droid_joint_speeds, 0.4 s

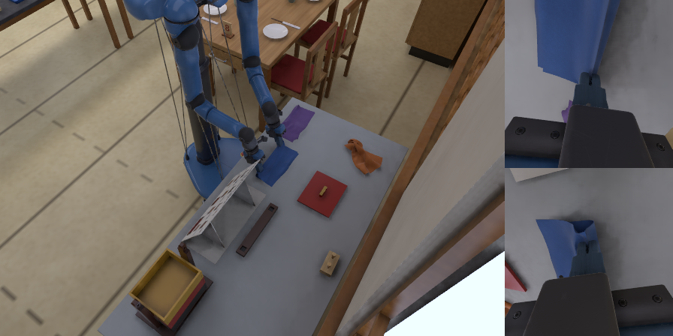R joints 4 -7 99 2 -72 86, 460 -234 42, 33 1 -95, -95 0 -33, 2. L joints -40 7 83 -13 -75 -48, 459 -37 42, 33 0 -94, -94 -1 -33, 2. Torso joints 784. Base. Camera 1023 -1120 1531, -33 48 -82, 83 56 0

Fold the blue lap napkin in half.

[0.02, -0.28, 0.10, 0.02, 0.42, -0.04, 1.00, -0.20, -0.21, 0.10, -0.25, 0.22, 0.29, 1.00, 0.000, 0.000, 0.000, 0.000]
